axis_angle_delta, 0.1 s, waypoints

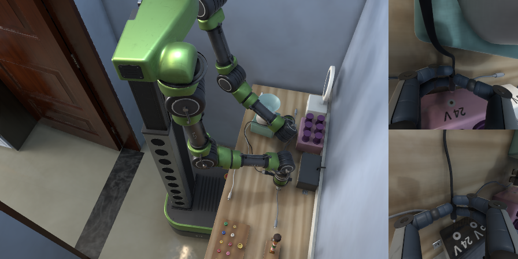R 438 -107 847, 7 50 -87, 10 86 50, 1, tips 0 -10 124, 12 8 130, -12 10 130. L 456 147 846, 4 29 -96, 16 94 29, 2, tips 0 9 123, 12 -9 130, -12 -11 131. Base. Camera 282 -830 2318, -17 53 -83, 98 16 -10

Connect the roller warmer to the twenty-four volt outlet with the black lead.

right position: 1.9 -0.1 0.2; rotation: 0.03 -0.34 -0.94 0.5; gripper: 0.0; thumb: 0.0 1.7 -1.2; index: 0.0 -1.6 -1.1; middle: 0.0 -1.8 -1.2
left position: 0.0 0.0 0.1; gripper: 0.0; thumb: 0.0 -1.4 -0.9; index: 0.0 1.6 -1.1; middle: 0.0 1.9 -1.3
base: 0.1 0.0 0.0
